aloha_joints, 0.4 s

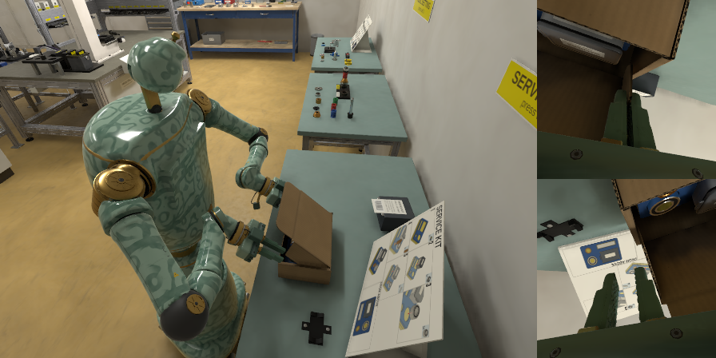R joints 68 43 -104 139 34 -122 148, 423 -154 147, 87 -3 -50, 8 99 8, 20. L joints 50 32 -85 126 23 -113 128, 459 98 122, 87 1 -49, -6 99 -8, 3. Torso joints 357. Base. Camera 503 -679 853, -15 77 -62, 99 17 -4
[0.867, 0.564, -1.476, 2.194, 0.405, -1.972, 2.227, 0.02, 1.186, 0.746, -1.823, 2.430, 0.599, -2.133, 2.589, 0.18, 0.357, 0.000, 0.000, 0.000]

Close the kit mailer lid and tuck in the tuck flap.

[0.865, 0.562, -1.477, 2.191, 0.406, -1.972, 2.227, 0.04, 1.338, 0.997, -1.920, 2.494, 0.455, -1.669, 2.451, 0.18, 0.358, 0.000, 0.000, 0.000]
